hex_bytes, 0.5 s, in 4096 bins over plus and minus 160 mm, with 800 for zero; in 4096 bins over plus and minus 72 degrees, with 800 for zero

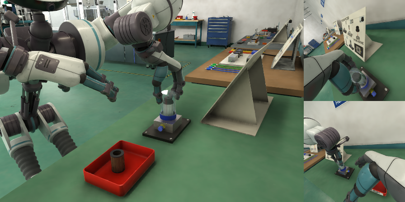R -173 191 572, 21 69 69, 96 0 -29, 119, tips 22 -14 152, 30 130 154, 6 130 154. L 46 270 722, -1 100 1, -75 -1 -66, 47, tips 21 -25 153, 34 -93 155, 9 -91 154. Camera 393, -1 37 93, 100 2 0

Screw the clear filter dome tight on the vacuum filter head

7FF7FF7FF8008008000008008008008008008008008008008147DE7FF8057F6E31BB7800800800800800800800800800
